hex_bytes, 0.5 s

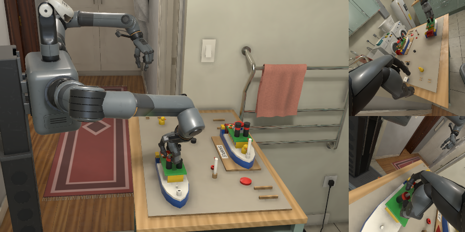R 14 718 1166, 0 100 3, -44 -2 90, 15, tips 17 24 108, 26 68 109, 6 44 74, -13 40 66. L -132 580 1800, -1 100 -1, -78 -1 62, 19, tips 16 -22 124, 26 -71 125, 6 -44 75, -13 -40 66. Base. Camera 1711, 2 42 91, 100 -4 0

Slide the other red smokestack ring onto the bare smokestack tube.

3D08B46C080E81072ECEF7FE7E58008058188018007FF80C800800800800800800800800800CBB800800800800800800800800800800800800800800800
